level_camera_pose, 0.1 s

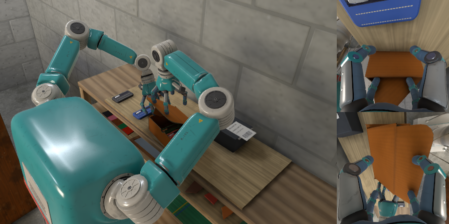R 23 637 914, 11 99 9, -98 9 19, 101, tips 0 -57 123, 56 0 123, 0 58 123, -57 0 123. L -29 772 1045, 29 88 -38, 21 33 92, 90, tips 0 51 123, 51 0 123, 0 -52 123, -53 0 123. Base. Camera 853, 2 60 80, 100 -3 0
R506659478511599509402509519101t500500500i500500500m500500500r500500500 L493693511529588462521533592090t500500500i500500500m500500500r500500500 B500500500

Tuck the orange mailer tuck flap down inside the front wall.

R505663478511599509402509519103t500501500m500501500 L493694511527588462520533592090t500501500
